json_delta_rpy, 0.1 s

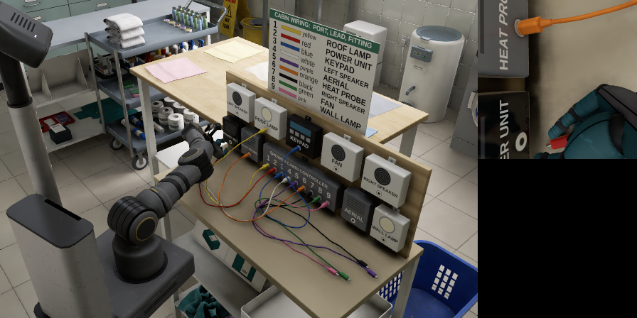R 715 190 54, 94 23 -25, -13 -46 -88, 11, tips 13 23 105, 12 56 106, 5 37 62. Base. Camera -546 -762 1054, 68 48 -56, 57 -82 -1

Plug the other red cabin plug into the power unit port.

{"arm": {"position": {"x": -1.8, "y": 0.4, "z": -0.1}, "rotation": {"roll": -2.5, "pitch": 0.5, "yaw": 1.0}, "grip": 0.14}}
